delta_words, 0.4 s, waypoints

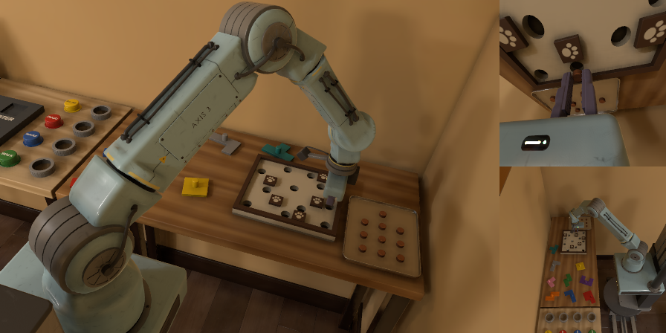R 250 675 705, 0 100 1, 30 0 95, 15. Base. Camera 726, 5 65 76, 100 -7 0

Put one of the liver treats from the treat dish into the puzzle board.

R down 16 near 1 close 5 B500500500
